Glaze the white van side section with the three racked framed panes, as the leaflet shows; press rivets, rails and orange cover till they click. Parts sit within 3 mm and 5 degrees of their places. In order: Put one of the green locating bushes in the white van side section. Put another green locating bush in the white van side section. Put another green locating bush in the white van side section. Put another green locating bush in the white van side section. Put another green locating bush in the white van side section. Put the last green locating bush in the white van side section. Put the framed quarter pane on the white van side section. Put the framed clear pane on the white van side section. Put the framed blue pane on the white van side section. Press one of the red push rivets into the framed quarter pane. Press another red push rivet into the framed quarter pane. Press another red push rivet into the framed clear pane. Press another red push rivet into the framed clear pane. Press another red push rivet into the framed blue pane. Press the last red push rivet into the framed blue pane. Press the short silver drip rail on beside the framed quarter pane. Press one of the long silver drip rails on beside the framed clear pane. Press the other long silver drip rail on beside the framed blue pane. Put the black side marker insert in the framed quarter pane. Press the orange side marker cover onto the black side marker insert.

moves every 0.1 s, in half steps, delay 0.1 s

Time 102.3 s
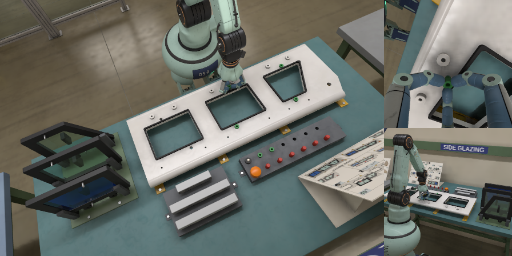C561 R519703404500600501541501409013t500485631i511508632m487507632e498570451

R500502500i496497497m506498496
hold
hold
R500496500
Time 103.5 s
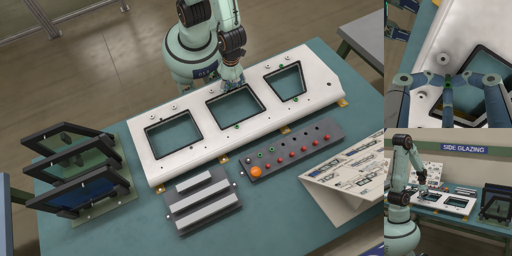C561 R519701404500600501541501409013t500485631i512507631m487507631e497570452

R500512500
R500510500
hold
hold
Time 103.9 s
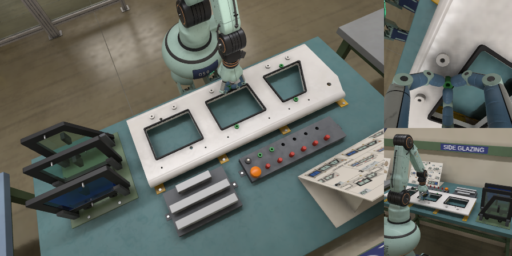C561 R519703404500600501541501409013t500485631i512507631m487507631e498570451

hold
Rt500502499i497498498m504498498
Rt500501499i499499499m501499499
Rt500499500i501501500m499501500
R498502500t500498500i502501500m498501500
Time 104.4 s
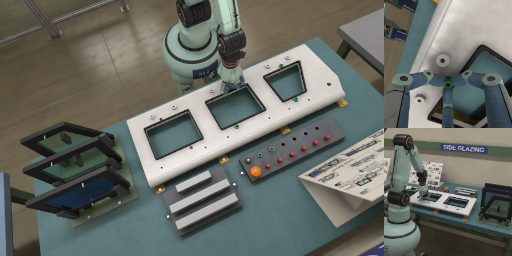C561 R519703404500600501541501409014t500485631i513507631m486507632e498570451

Rt500498500
R500500500
hold
Ri501501500
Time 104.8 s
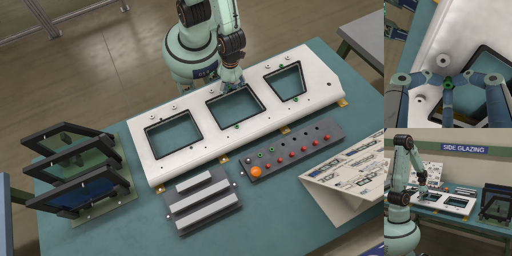C561 R519703404500600501541501409018t500483632i514508631m485508632e498570451

Rt500499501i501501501m499501501
Ri502501501
hold
hold
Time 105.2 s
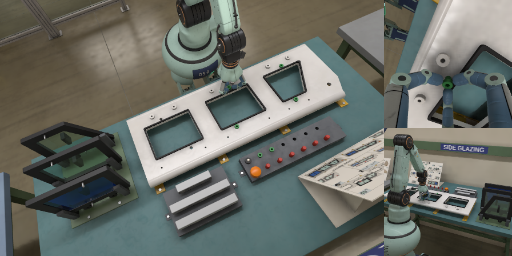C561 R519703404500600501541501409020t500482632i516509632m484509632e498570451

hold
hold
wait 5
Rt500505500i496498500m504498500
hold
